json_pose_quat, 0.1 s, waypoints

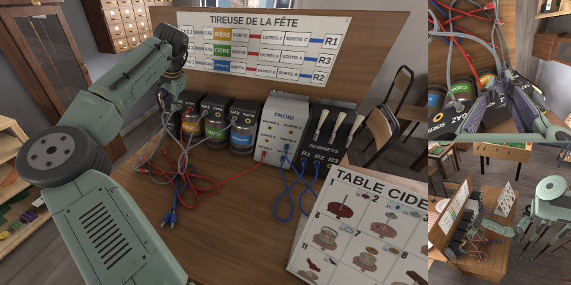R 744 416 246, 25 33 -91, 12 92 37, 15. Base. Camera 235 33 563, 72 30 -63, 38 -92 0
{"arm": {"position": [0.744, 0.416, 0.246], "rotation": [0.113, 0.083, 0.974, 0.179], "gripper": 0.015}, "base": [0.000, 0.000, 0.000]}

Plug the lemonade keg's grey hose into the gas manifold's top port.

{"arm": {"position": [0.774, 0.492, 0.205], "rotation": [0.102, 0.022, 0.973, 0.207], "gripper": 0.000}}
